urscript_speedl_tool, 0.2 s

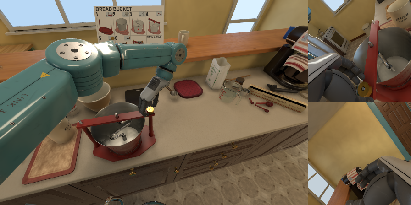R 483 59 354, 8 14 99, 100 0 -8, 40, tips 15 19 124, 21 74 125, 4 74 125. L -16 373 331, 0 100 0, 65 0 76, 40, tips 16 -19 125, 24 -74 126, 6 -74 125. Base. Head 5 46. Camera 589, 0 72 70, 100 0 0

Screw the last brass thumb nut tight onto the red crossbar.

speedl(in_tool([0.000, 0.000, 0.000, 0.00, 0.00, 0.00]), a=5) # right
rq_move(148) # right
set_thumb([0.000, 0.000, 0.000]) # right
set_index([0.000, 0.000, 0.000]) # right
set_middle([0.000, 0.000, 0.000]) # right
speedl(in_tool([0.000, 0.000, -0.050, 0.00, 0.00, 0.00]), a=5) # left
rq_move(148) # left
set_thumb([-0.006, 0.000, -0.001]) # left
set_index([0.000, 0.000, 0.000]) # left
set_middle([0.000, 0.000, 0.000]) # left
set_base([0.000, 0.000, 0.00])
set_head([0.00, 0.00])
